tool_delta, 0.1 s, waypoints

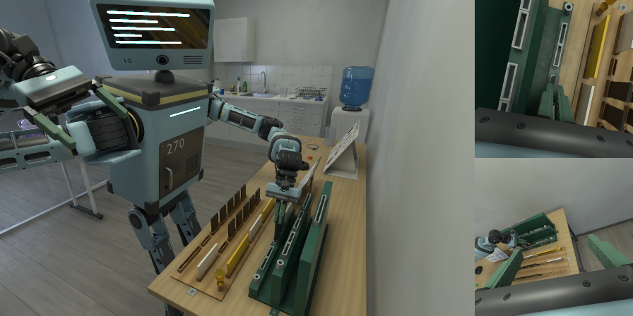R -269 113 440, 74 64 -17, -42 25 -87, 110. L 138 511 669, -17 93 -34, -89 0 45, 5. Base. Camera 632, 0 38 92, 100 1 0

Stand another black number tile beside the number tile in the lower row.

R500500500500500500500 L499500503500499501495 B499500500
